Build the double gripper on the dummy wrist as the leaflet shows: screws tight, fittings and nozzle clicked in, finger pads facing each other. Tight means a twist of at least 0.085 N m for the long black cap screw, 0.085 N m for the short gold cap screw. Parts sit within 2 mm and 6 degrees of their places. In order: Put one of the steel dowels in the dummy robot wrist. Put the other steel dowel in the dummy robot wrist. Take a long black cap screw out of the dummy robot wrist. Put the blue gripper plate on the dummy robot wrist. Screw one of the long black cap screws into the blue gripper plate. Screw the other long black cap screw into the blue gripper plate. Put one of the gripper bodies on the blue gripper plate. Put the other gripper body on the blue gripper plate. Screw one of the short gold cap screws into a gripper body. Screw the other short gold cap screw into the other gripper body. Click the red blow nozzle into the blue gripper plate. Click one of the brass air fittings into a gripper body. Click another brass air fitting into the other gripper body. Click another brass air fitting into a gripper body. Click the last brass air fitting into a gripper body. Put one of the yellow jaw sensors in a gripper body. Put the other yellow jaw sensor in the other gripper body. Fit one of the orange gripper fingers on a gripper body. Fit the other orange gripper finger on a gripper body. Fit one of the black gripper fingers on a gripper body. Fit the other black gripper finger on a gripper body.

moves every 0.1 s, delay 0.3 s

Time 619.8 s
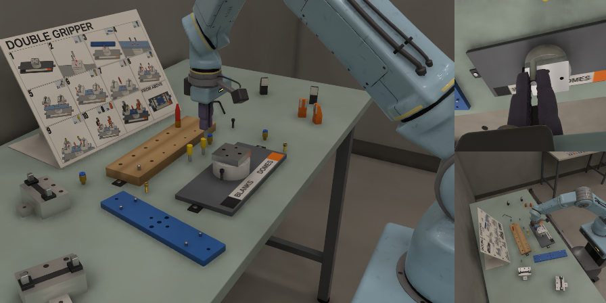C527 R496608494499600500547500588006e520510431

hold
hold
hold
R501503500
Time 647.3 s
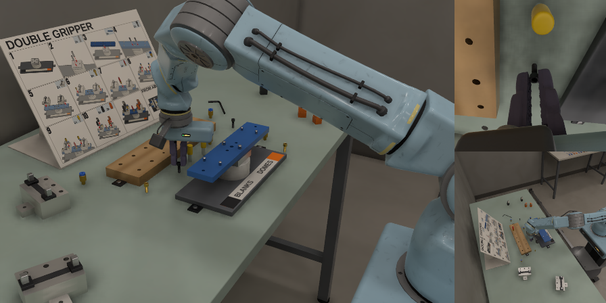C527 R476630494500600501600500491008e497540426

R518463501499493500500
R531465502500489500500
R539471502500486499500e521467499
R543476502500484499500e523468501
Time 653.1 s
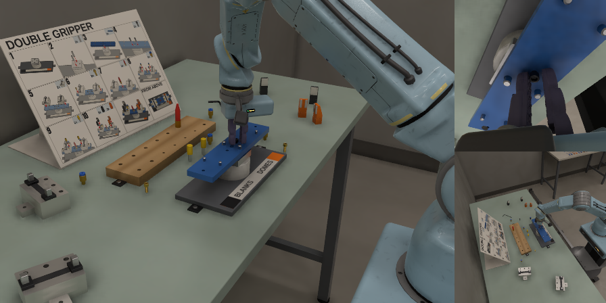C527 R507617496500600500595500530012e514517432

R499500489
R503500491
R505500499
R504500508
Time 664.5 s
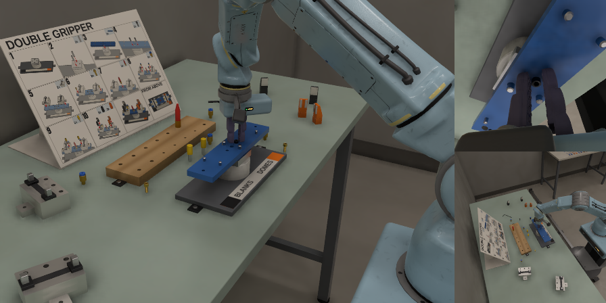C527 R506618497500600500596500529012e513517431

R504500508
R501500507
R498499503
R499496501
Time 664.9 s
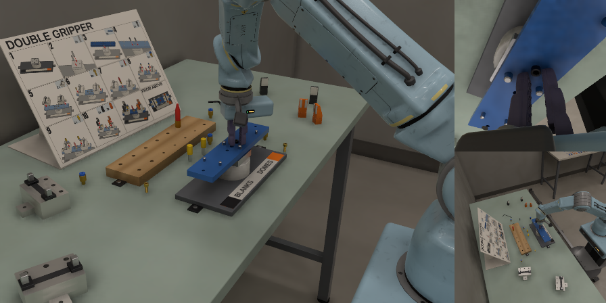C527 R507618494500600500596500530012e514516431

R500493500500496500500
R503495500500475500500
R505499501500457500488
R504500502500469500500
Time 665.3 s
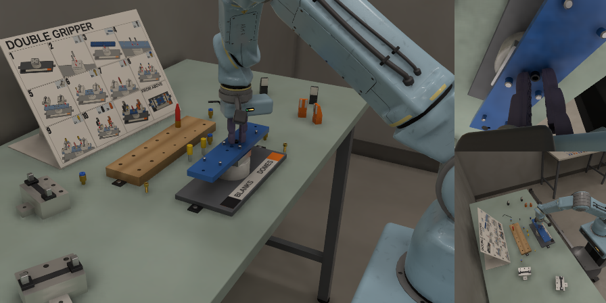C527 R507616495500600500595500530012e514516431

R501501501500488500500
R499502500
R500504500500501500500
R500507500500506500500
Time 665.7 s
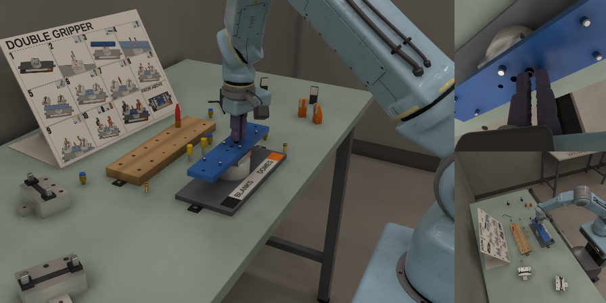C527 R509616496500600500573500568000e520512435

R500510499500511500500
R500514499500518499500
R500517499499524499500e484516497
R499518499499527500500e483518497
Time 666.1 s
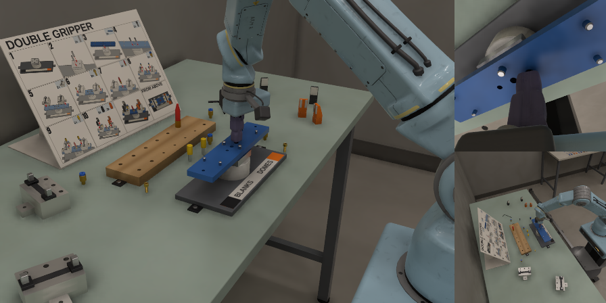C527 R508616496499600500575500566000e519513435

R499519499499527499500
R499519499499528499500
R498519499499528499500
R498520499499528500500
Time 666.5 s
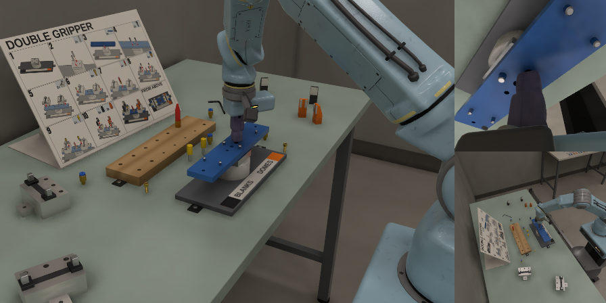C527 R509616496499600501594501534000e514516432

R498518499499525500500
R498509499499516499500
R497501499500506499514
R495498499500502500508
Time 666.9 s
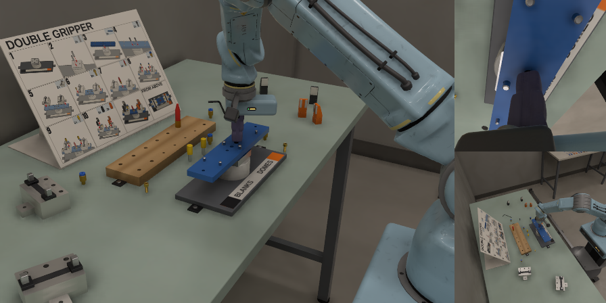C527 R509616496499600501600501494000e510519429

R494497500
R496497501
hold
hold
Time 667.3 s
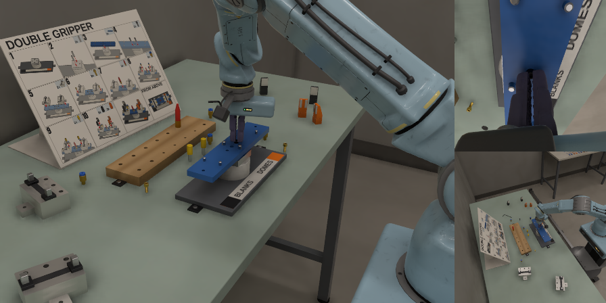C527 R507616496500600500599500485013e510520428

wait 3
R499499500
R499496501500499500500
R499488504500498500500
R500482509500495500500
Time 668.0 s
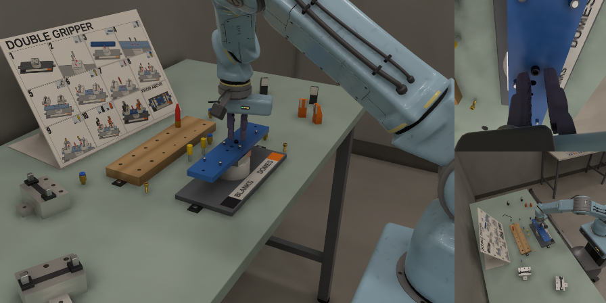C527 R507615496500600500599500485014e510520428

R501489522500488500500
R501501536500481500506e507512530
R501508546500477500500e509520539
R501510549500475500500e513523543
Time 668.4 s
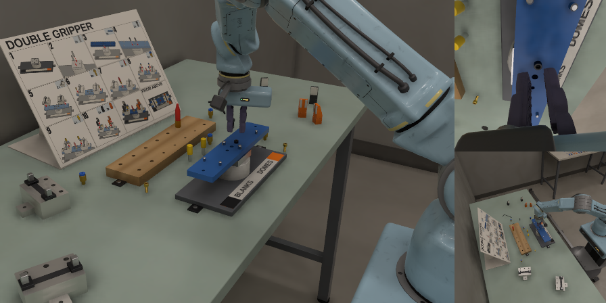C527 R506610498500600500599500489014e511517428

R502510551500473501500e516525545
R501510551500473501500
R501510550500474500500
R501510549501474500500
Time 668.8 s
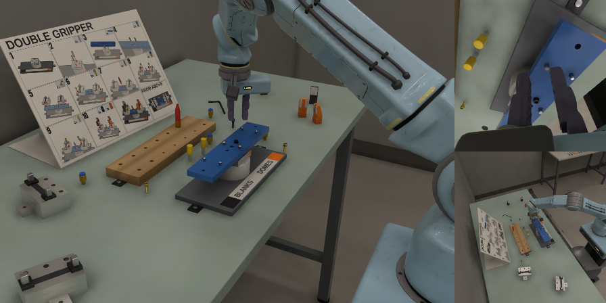C527 R507612516501600500598499521020e516525444

R501510543501477501500
R501509536500481501500
R501512531500484501500
R500519521501489501500
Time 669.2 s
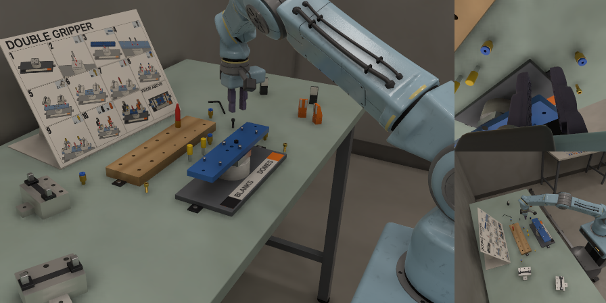C527 R507617540501600500579499562020e527543467

R500521511501494500500
R499513504
hold
R500500500500500501500
